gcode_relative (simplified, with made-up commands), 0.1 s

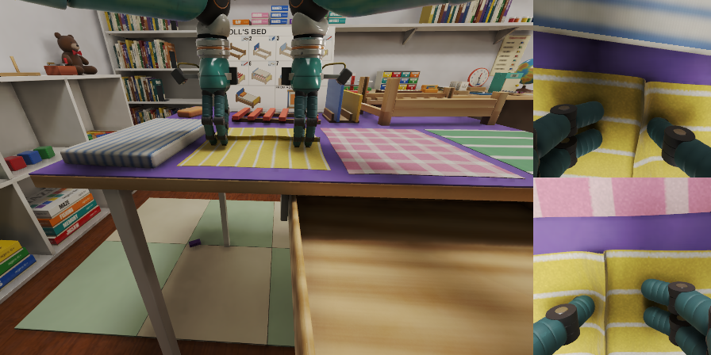R 645 -47 797, -1 -1 -100, -100 1 1, 35, tips 0 -29 145, 12 22 146, -12 24 146. L 648 127 797, -1 0 -100, 100 1 -1, 32, tips 0 28 146, 12 -22 146, -12 -22 146. Base. Head 3 26. Camera 184 5 922, 90 5 -43, 5 -100 0

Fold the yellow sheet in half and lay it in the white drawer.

T1 G91 G1 X0.0 Y0.0 Z0.0 A0.0 B0.0 C0.0 S17.2
T1 M100 (thumb) 0.0 1.6 0.1
T1 M100 (index) 0.0 -1.2 0.0
T1 M100 (middle) 0.0 -1.1 0.0
T2 G91 G1 X0.0 Y0.0 Z0.0 A0.0 B0.0 C0.0 S22.6
T2 M100 (thumb) 0.0 -1.8 0.0
T2 M100 (index) 0.0 1.4 0.0
T2 M100 (middle) 0.0 1.4 0.0
